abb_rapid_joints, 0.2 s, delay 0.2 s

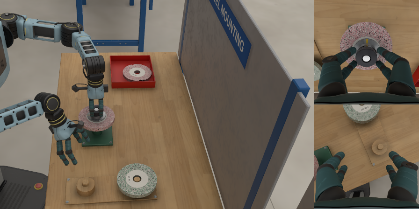R joints 107 55 -108 114 -106 72 -23, 531 -213 147, 43 -4 -90, -8 -100 0, 98, tips 19 -57 131, 19 57 131, -19 57 131, -19 -57 131. L joints 87 13 -80 72 -95 98 168, 528 26 144, 0 0 -100, -33 94 0, 45, tips 19 31 131, 19 -31 131, -19 -31 131, -19 31 131. Torso joints 706. Base. Camera 917 -1114 1199, -9 76 -65, 98 19 8
T_ROB_R: MoveAbsJ [107.4,54.6,-107.6,113.9,-106.0,71.8,-22.8], vmax, fine, tool0;
T_ROB_R: g_MoveTo 98.3;
T_ROB_R: Set_thumb [18.6,-57.0,131.0];
T_ROB_R: Set_index [18.6,57.5,130.8];
T_ROB_R: Set_middle [-18.6,57.1,130.6];
T_ROB_R: Set_ring [-18.6,-57.2,130.8];
T_ROB_L: MoveAbsJ [87.5,12.8,-80.4,72.0,-95.4,97.7,167.9], vmax, fine, tool0;
T_ROB_L: g_MoveTo 44.9;
T_ROB_L: Set_thumb [18.8,30.6,131.3];
T_ROB_L: Set_index [18.6,-30.5,130.8];
T_ROB_L: Set_middle [-18.6,-30.7,131.1];
T_ROB_L: Set_ring [-18.6,30.9,131.4];
Set_torso [706.2];
Set_base [0.0,0.0,0.0];

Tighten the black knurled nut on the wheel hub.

T_ROB_R: g_MoveTo 98.0;
T_ROB_R: Set_ring [-18.6,-57.5,130.7];
T_ROB_L: MoveAbsJ [87.5,12.7,-80.4,71.9,-95.3,97.8,168.3], vmax, fine, tool0;
T_ROB_L: g_MoveTo 35.1;
T_ROB_L: Set_thumb [18.8,25.6,131.3];
T_ROB_L: Set_index [18.6,-25.5,130.8];
T_ROB_L: Set_middle [-18.6,-25.7,131.1];
T_ROB_L: Set_ring [-18.6,25.9,131.4];
Set_base [0.0,-0.2,0.0];
